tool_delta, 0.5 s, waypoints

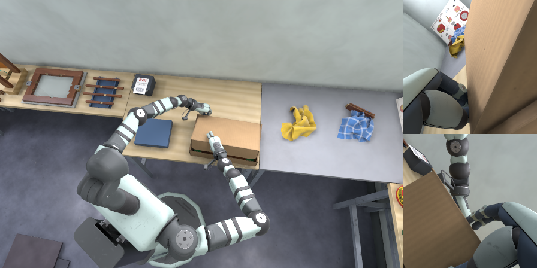R -1 1226 466, -14 88 45, -24 -47 85, 73, tips 14 -5 104, 20 80 105, 6 81 105, -9 34 56. L -19 1330 673, 27 96 -4, -96 27 1, 0, tips 12 -38 103, 18 -42 105, 5 -40 104, -8 -36 48. Base. Camera 1397, -4 92 38, 100 4 0

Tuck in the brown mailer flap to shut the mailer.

R495507504499500500483t495515501i500500500m500500500r501500501 L501500502500501500500t502491496i500506497m500504497r500501500 B500500500
